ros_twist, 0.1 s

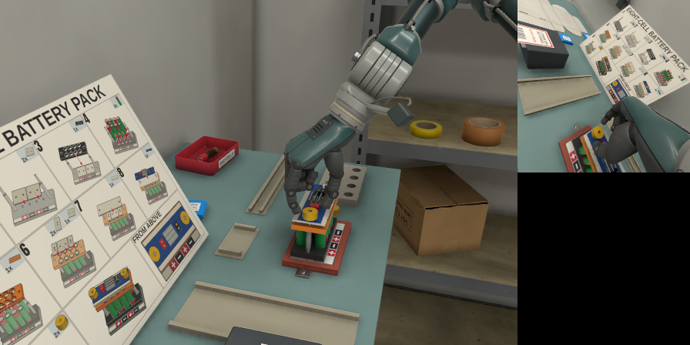R 449 -40 112, 0 -2 -100, 81 59 -1, 20, tips 14 23 124, 15 71 125, 6 43 74, -10 40 64, -21 39 58. Base. Camera 289 666 517, 30 -85 -44, -94 -33 0

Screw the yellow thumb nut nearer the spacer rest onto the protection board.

twist: {linear: {x: 0.000, y: 0.000, z: 0.000}, angular: {x: -0.03, y: 0.01, z: 1.15}}
gripper: {position: 0.020}
thumb: {thumb_x: 0.000, thumb_y: 0.000, thumb_z: 0.000}
index: {index_x: 0.000, index_y: 0.000, index_z: 0.000}
middle: {middle_x: 0.000, middle_y: 0.000, middle_z: 0.000}
ring: {ring_x: 0.000, ring_y: 0.000, ring_z: 0.000}
little: {little_x: 0.000, little_y: 0.000, little_z: 0.000}
cmd_vel: {linear: {x: 0.000, y: 0.000}, angular: {z: 0.00}}
